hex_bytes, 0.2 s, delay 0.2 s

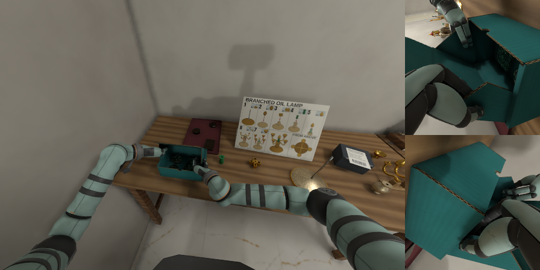R -3 521 403, 16 24 96, -99 -3 17, 4, tips 12 33 105, 18 47 106, 4 51 105. L -195 481 432, 12 61 78, -99 6 10, 0, tips 10 -32 103, 16 -42 103, 4 -44 104. Base. Head 5 37. Camera 611, -1 67 75, 100 1 0

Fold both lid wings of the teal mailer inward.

8078008007FA7D0811FFF8178A77AF7F579E7C47FF7C77E681F80E7DA7F883E804FFF7F38A283C7F87778487FE7CF817800800800800800
